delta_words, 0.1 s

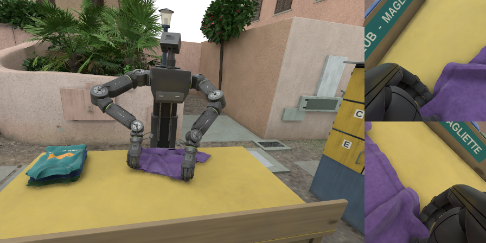R -198 535 805, 0 100 -2, 7 -2 -100, 22, tips 13 20 104, 17 55 105, 4 55 105, -11 55 102, -23 56 92. L 51 536 737, 0 100 -2, 22 2 97, 21, tips 12 -21 104, 18 -54 105, 3 -55 105, -11 -55 102, -23 -55 91. Base. Camera 1329, 2 32 95, 100 -7 0

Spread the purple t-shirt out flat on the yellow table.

R left 1 down 3 away 4 tipaway 0 close 7t500504500i500495500m500496500r500495500l500495500 L right 2 down 3 away 4 tipaway 0 close 8t500496500i500504500m500504500r500504500l500505500
